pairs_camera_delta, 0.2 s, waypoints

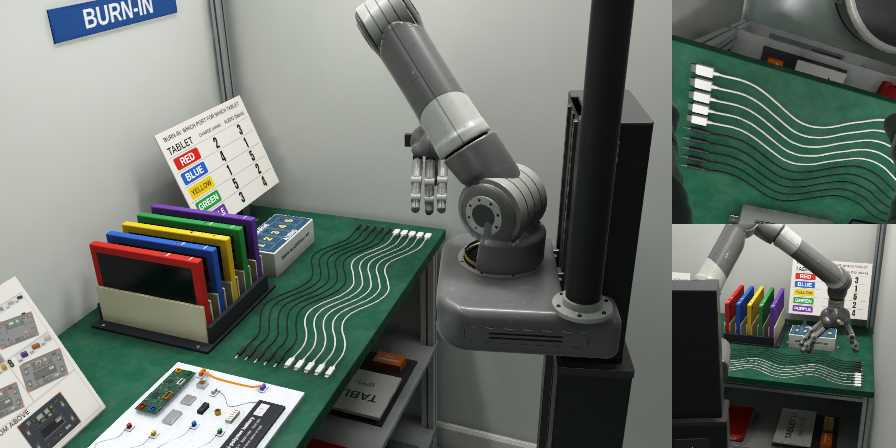R 240 -80 1756, 6 91 41, -18 42 -89, 152, tips 0 -93 176, 30 118 162, 0 90 178, -30 118 162. Base. Camera 854, -6 -91 -41

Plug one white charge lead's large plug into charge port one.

position x=+0 y=+0 z=+0 thumb thumb_x=+0 thumb_y=+0 thumb_z=+0 index index_x=+0 index_y=+6 index_z=-5 ring ring_x=+0 ring_y=+6 ring_z=-5 | base forward=+0 left=+0 turn_left=+0.0
